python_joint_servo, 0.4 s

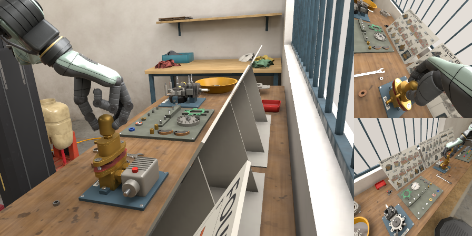R joints 47 36 72 37 -98 -71, 586 -361 163, 0 0 -100, 84 54 0, 23, tips 19 34 148, 31 76 150, 8 77 149, -13 51 68. Torso joints 740. Base. Camera 936 -872 363, -32 89 -32, 95 31 -7
arm.servo_j([0.821, 0.625, 1.251, 0.641, -1.710, -1.247])
arm.gripper.move(0.023)
arm.move_thumb(0.019, 0.034, 0.148)
arm.move_index(0.031, 0.076, 0.150)
arm.move_middle(0.008, 0.077, 0.149)
arm.move_ring(-0.013, 0.051, 0.068)
torso.move(0.740)
base.move(0.000, 0.000, 0.000)

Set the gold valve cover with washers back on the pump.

arm.servo_j([0.822, 0.621, 1.246, 0.641, -1.701, -1.254])
arm.gripper.move(0.008)
arm.move_thumb(0.024, 0.071, 0.134)
arm.move_index(0.028, 0.056, 0.143)
arm.move_middle(0.007, 0.060, 0.142)
